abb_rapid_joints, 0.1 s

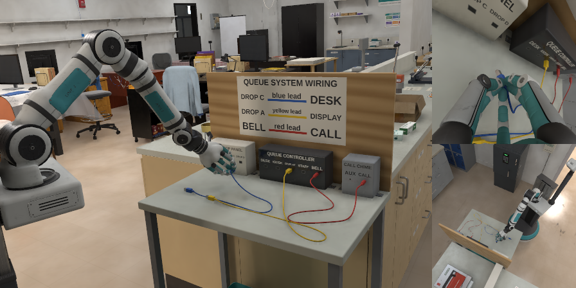R joints -7 43 104 42 -17 63, 759 43 941, 72 -10 -69, -18 -98 -5, 7, tips 0 -10 145, 12 -4 146, 9 9 145, -9 9 145, -12 -4 146. Torso joints 736. Base. Camera -87 -1171 1467, 52 81 -28, 82 -56 -7
MoveAbsJ [-7.4,43.0,104.1,42.3,-16.6,63.4], vmax, fine, tool0;
g_MoveTo 7.4;
Set_thumb [0.0,-9.7,144.9];
Set_index [12.1,-3.9,146.1];
Set_middle [9.4,8.7,145.3];
Set_ring [-9.2,8.7,145.2];
Set_little [-12.1,-3.9,146.2];
Set_torso [735.9];
Set_base [0.0,0.0,0.0];

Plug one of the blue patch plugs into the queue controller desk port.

MoveAbsJ [-9.7,46.4,103.5,44.5,-29.1,64.0], vmax, fine, tool0;
g_MoveTo 0.0;
Set_thumb [0.0,-5.0,142.4];
Set_index [1.4,-0.1,140.0];
Set_middle [1.5,1.9,139.5];
Set_ring [-1.4,1.9,140.2];
Set_little [-0.3,-0.1,139.3];
Set_base [0.0,0.1,0.0];
